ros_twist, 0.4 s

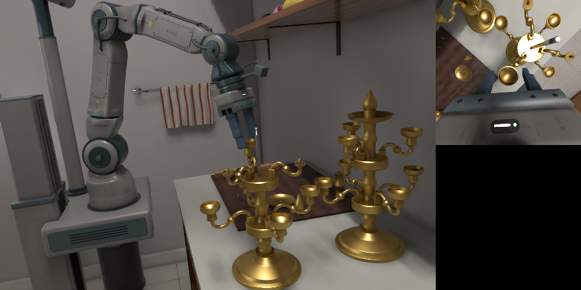R 428 -308 291, 17 -18 -97, -68 -73 2, 61. Base. Camera 209 -1083 479, 18 96 -23, 97 -21 -10

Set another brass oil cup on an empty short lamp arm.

twist: {linear: {x: 0.008, y: 0.156, z: 0.055}, angular: {x: 0.06, y: 0.01, z: -0.38}}
gripper: {position: 0.061}
cmd_vel: {linear: {x: 0.000, y: 0.000}, angular: {z: 0.000}}
